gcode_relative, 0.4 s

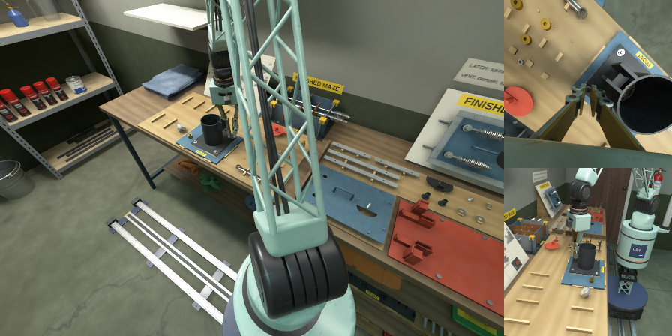R 533 -451 62, -5 1 -100, 84 54 -4, 11. Base. Camera 23 145 678, 37 -56 -74, -83 -55 0

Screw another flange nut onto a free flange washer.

G91 G1 X-0.8 Y-0.1 Z-3.2 A0.0 B0.0 C0.0 S0.0
